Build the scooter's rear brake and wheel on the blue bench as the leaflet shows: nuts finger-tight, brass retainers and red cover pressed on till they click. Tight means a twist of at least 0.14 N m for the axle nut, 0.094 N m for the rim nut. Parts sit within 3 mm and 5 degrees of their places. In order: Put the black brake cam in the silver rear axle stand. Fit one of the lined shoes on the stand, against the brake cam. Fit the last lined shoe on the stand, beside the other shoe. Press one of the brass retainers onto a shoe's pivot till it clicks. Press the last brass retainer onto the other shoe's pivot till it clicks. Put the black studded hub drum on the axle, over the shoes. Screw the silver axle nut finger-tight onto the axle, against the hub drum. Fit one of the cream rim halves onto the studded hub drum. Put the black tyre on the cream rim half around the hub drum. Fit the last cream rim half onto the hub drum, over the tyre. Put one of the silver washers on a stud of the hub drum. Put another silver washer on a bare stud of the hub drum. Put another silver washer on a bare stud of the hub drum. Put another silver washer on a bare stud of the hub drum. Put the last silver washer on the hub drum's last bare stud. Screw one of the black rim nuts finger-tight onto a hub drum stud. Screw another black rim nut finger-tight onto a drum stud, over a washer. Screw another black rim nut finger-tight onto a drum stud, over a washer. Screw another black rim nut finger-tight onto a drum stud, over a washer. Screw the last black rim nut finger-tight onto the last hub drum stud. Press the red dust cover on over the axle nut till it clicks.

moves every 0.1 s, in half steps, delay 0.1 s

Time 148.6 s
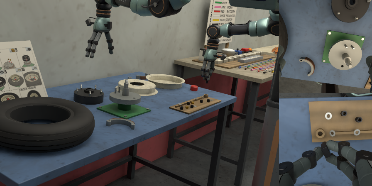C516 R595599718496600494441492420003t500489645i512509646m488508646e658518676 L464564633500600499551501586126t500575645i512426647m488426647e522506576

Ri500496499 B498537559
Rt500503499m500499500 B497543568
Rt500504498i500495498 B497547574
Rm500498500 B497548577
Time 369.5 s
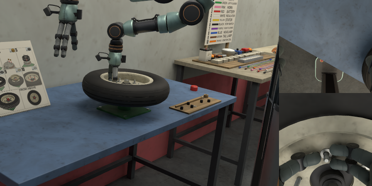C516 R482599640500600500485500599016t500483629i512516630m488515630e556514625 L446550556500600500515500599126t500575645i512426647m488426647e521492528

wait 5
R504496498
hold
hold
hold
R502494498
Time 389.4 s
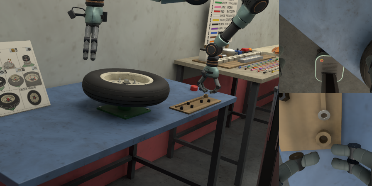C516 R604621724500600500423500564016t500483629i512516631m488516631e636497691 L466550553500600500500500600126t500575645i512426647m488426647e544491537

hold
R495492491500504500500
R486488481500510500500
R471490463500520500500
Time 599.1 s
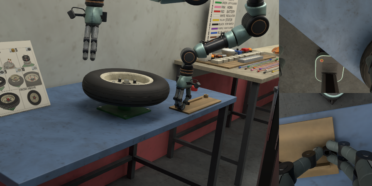C516 R562622659500600500430500429002t500490645i512508647m488510647e630521656 L466550553500600500500500600126t500575645i512426647m488426647e544491537

Rt500510497i500493498m500495498
R502490498
R502482498500498500500i500492497m500494497
R498468498500492500500m500493497
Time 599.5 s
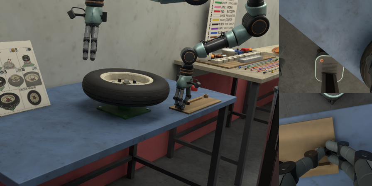C516 R562621659500600500430500428001t500491646i512508647m488510647e630521656 L466550553500600500500500600126t500575645i512426647m488426647e544491537

R494454495500480500500t500508496
R487430493500462500500
R479408490500446500500t500509496
R471396485500438500500i500491497m500493497
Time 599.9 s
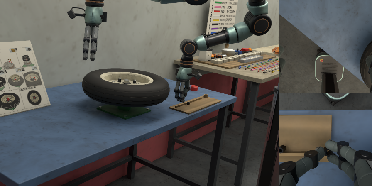C516 R559607658500600500450500413001t500491646i512508647m488510647e633519659 L466550553500600500500500600126t500575645i512426647m488426647e544491537

R467396483500434500500t500510495i500490496m500492496
R460400480500432500500
R450410477500434500500m500492497
R433432469500434500500
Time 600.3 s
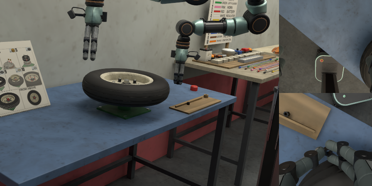C516 R551587654500600500495500400000t500491645i512508647m488510646e630519662 L466550553500600500500500600126t500575645i512426647m488426647e544491537

R415456462500434500500
R408480457500436500500
R400492452500434500500
R400498452502434500500
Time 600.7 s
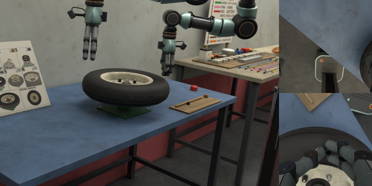C516 R532582646500600499540499408000t500492645i512508647m488510646e612526649 L466550553500600500500500600126t500575645i512426647m488426647e544491537

R400498454502432500500
R402506454502432500500
R404514455500434502500
R408520457500436502500
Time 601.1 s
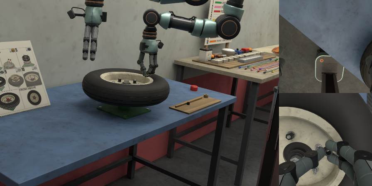C516 R511583637500600500578500438000t500492645i512508647m488510646e591525637 L466550553500600500500500600126t500575645i512426647m488426647e544491537

R411520459500438502500
R431516467500450502500
R452514477500464502500
R479508490500480502500
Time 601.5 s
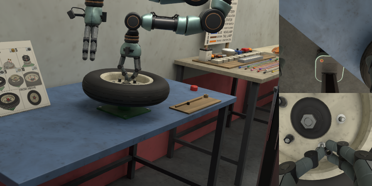C516 R495588630500600500595500470000t500492645i512508647m488510646e575520632 L466550553500600500500500600126t500575645i512426647m488426647e544492537

R496500498
hold
hold
hold
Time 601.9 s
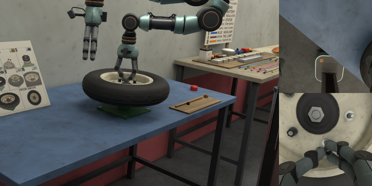C516 R495588630500600500596500473000t500492645i512508647m488510646e574520631 L466550553500600500500500600126t500575645i512426647m488426647e544492537

hold
hold
R502500500
hold
R502498500
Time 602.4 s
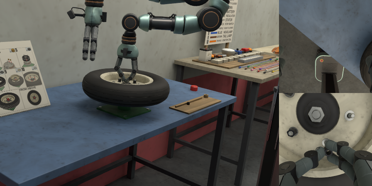C516 R494588630500600500596500473000t500492645i512508647m488510646e574520631 L466550553500600500500500600126t500575645i512426647m488426647e544492537

hold
hold
R502500500500500498500
R500502500499500494500
R498504502497500490500
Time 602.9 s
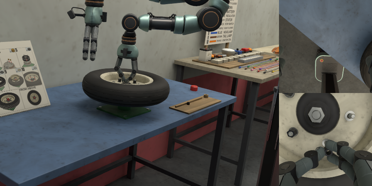C516 R494589630501600500596499473000t500492645i512508647m488510646e573519632 L466550553500600500500500600126t500575645i512426647m488426647e544492537

R498506502497500490500
R498506500499500492500
R500508498
R502506498
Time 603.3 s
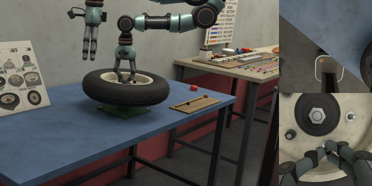C516 R494590630507600498596492473000t500492645i512508647m488510646e568516633 L466550553500600500500500600126t500575645i512426647m488426647e544492537

R504506498t500509496
R504506498
R502508500
R502508500
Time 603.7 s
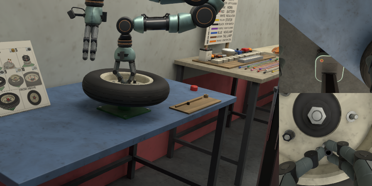C516 R494592630507600498596492473000t500492645i512508647m488510646e568516633 L466550553500600500500500600126t500575645i512426647m488426647e544492537

R502508500
R502504498
R502500500
hold
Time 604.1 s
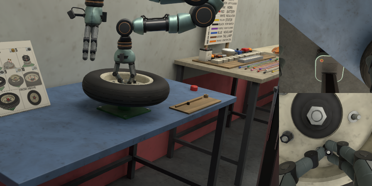C516 R494594630507600498596492473000t500492645i512508647m488510646e567516633 L466550553500600500500500600126t500575645i512426647m488426647e544492537

hold
R504500500502524504500
R504500500503550506500
R506500501505562509500
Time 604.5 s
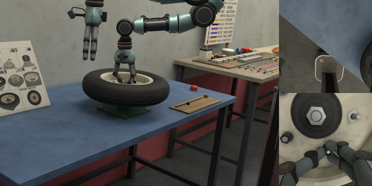C516 R494594630506600498592494462000t500492645i512508647m488510646e569517633 L466550553500600500500500600126t500575645i512426647m488426647e544491537

R506500501505566509500
R506500501503584506500
R506500501502604502500m500491496
R506500501500616500500
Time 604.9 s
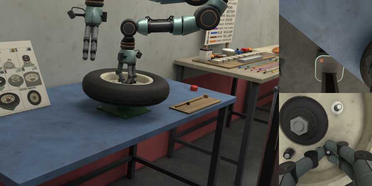C516 R494594630500600500560500420000t500491645i512507647m488510646e573519632 L466550553500600500500500600126t500575645i512426647m488426647e544491537

R506500499500618500500
R506500499500622500500
R504500498500620500500
R504500496500620500500
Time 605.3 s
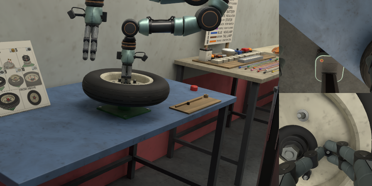C516 R495594630500600500480500402000t500491645i512507647m488509646e573519632 L466550553500600500500500600126t500575645i512426647m488426647e544491537

R504500496502620500500
R502500496502620500500
R502500496500618500500
R502500496500620500500
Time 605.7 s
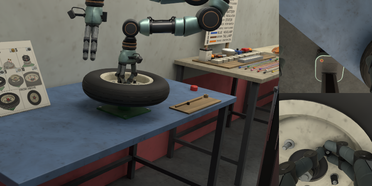C516 R496594630500600500414500449000t500491646i512507646m488509646e574520632 L466550553500600500500500600126t500575645i512426647m488426647e544491537

R502500496500622500500
R500500496500620500500
R500500498500620500500
R500500498500620500500
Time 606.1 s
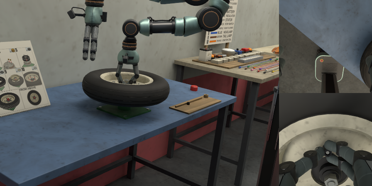C516 R496594629500600500405501532000t500491646i512506646m488509646e574519631 L466550553500600500500500600126t500575645i512426647m488426647e544491537

R498500498502618500500
R498500498502618500500
R498500500500620500500
R498500500500618500500
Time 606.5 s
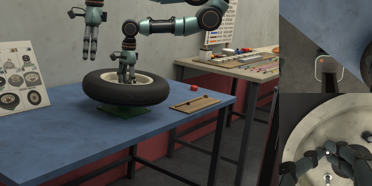C516 R495594629500600500461500592000t500491645i512506646m488509646e573519631 L466550553500600500500500600126t500575645i512426647m488426647e544491537

R498500500500618500500
R498500502500620500500
R500500502500622500500
R500500502502620500500
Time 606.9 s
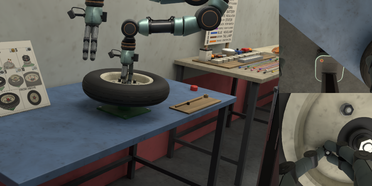C516 R494594629500600499543500590000t500491645i512506646m488509646e573519631 L466550553500600500500500600126t500575645i512426647m488426647e544491537

R500500502502618500500
R500500502500618500500t500509497i500493497m500494498
R502500502500582500500t500504499i500497499m500497499
R502500502500538500500t500499500i500501500m500501500
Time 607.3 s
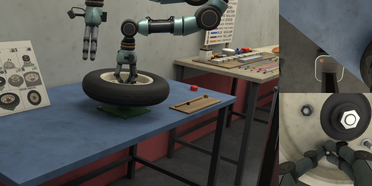C516 R494594629500600500595500530000t500491646i512507647m488509646e572519631 L466550553500600500500500600126t500575645i512426647m488426647e544491537

R502500500500510500500t500498500i500502500m500502500
Rt500497500i500503500m500503500
Rt500497500i500504500m500503500
hold
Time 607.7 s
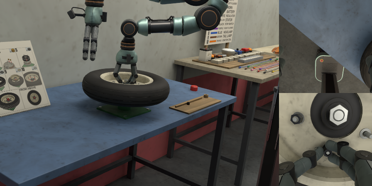C516 R494594629500600500598500522005t500488646i512509647m488512646e572519632 L466550553500600500500500600126t500575645i512426647m488426647e544491537

hold
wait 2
R504496498m500499500
Rm500498500
hold
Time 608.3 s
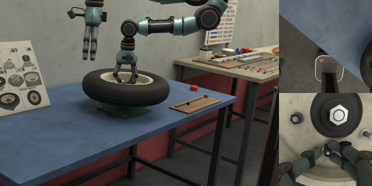C516 R494594629500600500598500522009t500486646i512512647m488513646e573519631 L466550553500600500500500600126t500575645i512426647m488426647e544492537

hold
R502490498500454500500
R504484496500406500500
R504484496500384500500
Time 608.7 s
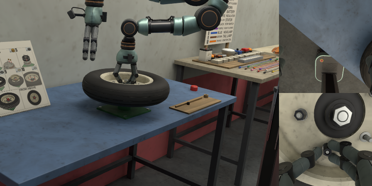C516 R494593629500600500586500551008t500486646i512512647m488512646e573519631 L466550553500600500500500600126t500575645i512426647m488426647e544492537

R504488496500382500500
R504492498500382500500
R506496499500384500500i500501500m500501500
R506498499500382500500
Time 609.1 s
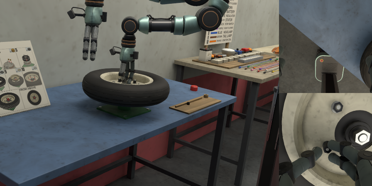C516 R495591629500600500519500598008t500486646i512512647m488512646e574519631 L466550553500600500500500600126t500575645i512426647m488426647e544491537

R506498499498382500500
R506498501498382500500i500501500m500501500
R506498503500380500500
R504498502500382500500
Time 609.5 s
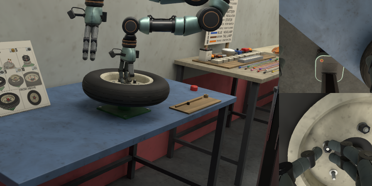C516 R496591629501600500440500580009t500486646i512513647m488513646e574520631 L466550553500600500500500600126t500575645i512426647m488426647e544491537

R504496500500382500500
R502496502500382502500
R502498502500382502500
R504498504500382500500
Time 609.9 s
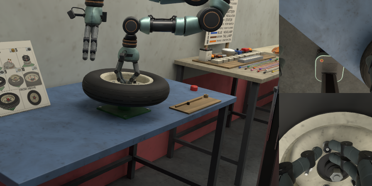C516 R496591629500600500400500509010t500486646i512513647m488513646e575520631 L466550553500600500500500600126t500575645i512426647m488426647e544491537

R504498502500382498500
R502498502500382500500
R500498502500380500500
R500498502500382500500
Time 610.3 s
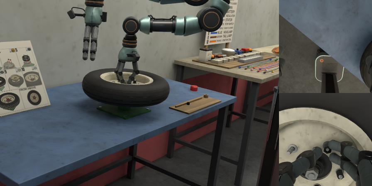C516 R496591630500600500427500432010t500486646i512513647m488513646e575520632 L466550553500600500500500600126t500575645i512426647m488426647e544491537

R500498502500382500500
R498498502498380500500
R498498500498382500500
R498496498500384500500
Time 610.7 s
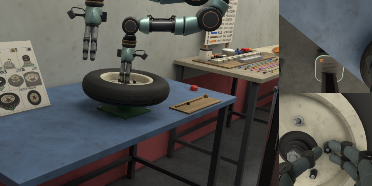C516 R495591630501600500501500400010t500486646i512513647m488513646e574519632 L466550553500600500500500600126t500575645i512426647m488426647e544491537

R500498498500382502500
R500498496500384500500
R500498498500382500500
R500500496500382500500
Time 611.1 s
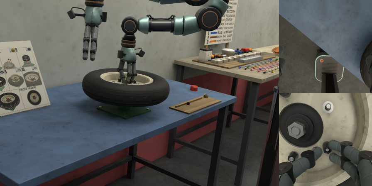C516 R494591630501600500576500435010t500486646i512513647m488513646e573519632 L466550553500600500500500600126t500575645i512426647m488426647e544492537

R502506498500390500500
R502510496500428500500
R502512498500470502500t500503499i500497500m500497500
R502508500t500505498i500497499m500498499
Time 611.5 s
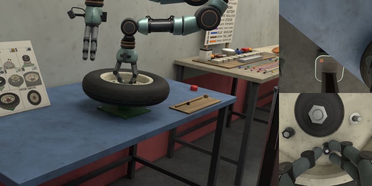C516 R494594630500600500598500481009t500486646i512513647m488513646e573519631 L466550553500600500500500600126t500575645i512426647m488426647e544492537

R502502500500500500500t500509496i500494498m500495498
Rt500513494i500491496m500492496
Ri500491496m500492497
hold
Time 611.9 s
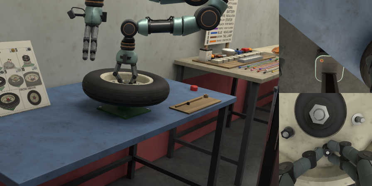C516 R494594630500600500598500482004t500490644i512510646m488510645e572519632 L466550553500600500500500600126t500575645i512426647m488426647e544492537

hold
R504496500500546500500
R506496503500594500500
R506496503500618500500
R506498501500616500500
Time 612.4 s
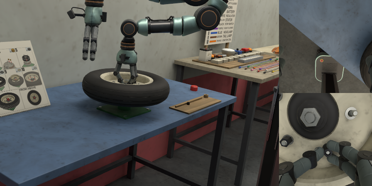C516 R494594630500600500582500443001t500491644i512509645m488509645e573519632 L466550553500600500500500600126t500575645i512426647m488426647e544492537

R506498501500618500500
R506496499500618500500
R506496499500618500500
R506498497500616500500
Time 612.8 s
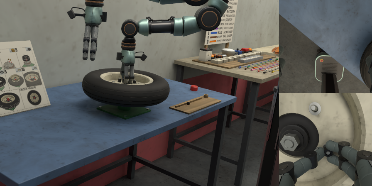C516 R495594631500600500513500401001t500491644i512509645m488509645e573519632 L466550553500600500500500600126t500575645i512426647m488426647e544492537

R506496497500616500500
R504496496500616500500
R504496496500616498500
R504496496500616498500
